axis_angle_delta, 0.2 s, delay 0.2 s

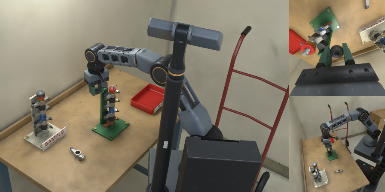R 352 448 239, 0 -1 -100, -59 81 -1, 32. Base. Camera -984 293 1202, 81 -4 -59, 2 -100 8

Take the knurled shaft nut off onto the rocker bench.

position: -1.5 3.1 -6.5; rotation: 0.01 -0.01 -1.00 25.2; gripper: 0.0
base: 0.0 0.0 0.0
